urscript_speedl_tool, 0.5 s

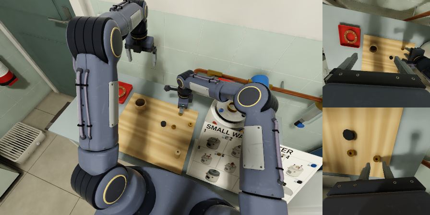R 114 734 495, 1 100 -1, 15 1 99, 36. L -90 501 607, 0 100 0, 96 0 -27, 110. Base. Head 20 56. Camera 812, 0 83 56, 100 0 0

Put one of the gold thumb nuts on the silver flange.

speedl(in_tool([0.000, 0.000, 0.025, 0.01, 0.00, -0.03]), a=5) # right
rq_move(173) # right
speedl(in_tool([0.000, 0.001, 0.000, 0.00, 0.00, 0.00]), a=5) # left
rq_move(0) # left
set_base([0.000, 0.000, 0.000])
set_head([0.00, 0.00])
